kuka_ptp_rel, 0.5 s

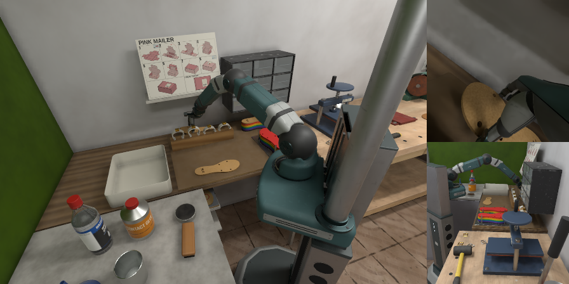R joints 32 61 67 13 18, 699 -376 956, 14 13 -98, 68 -73 0, 59, tips 15 -5 125, 16 93 126, 6 44 67. Torso joints 731. Base. Camera 62 598 1581, 37 -75 -54, -91 -41 -6

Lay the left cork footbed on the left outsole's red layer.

PTP_REL {A1 1.19, A2 -15.24, A3 21.35, A4 -16.15, A5 7.17}
GRIP(43.7)
SET_thumb({thumb_x -0.2, thumb_y 4.3, thumb_z 0.1})
SET_index({index_x -0.5, index_y -5.0, index_z 0.1})
SET_middle({middle_x 0.0, middle_y 1.2, middle_z -2.6})
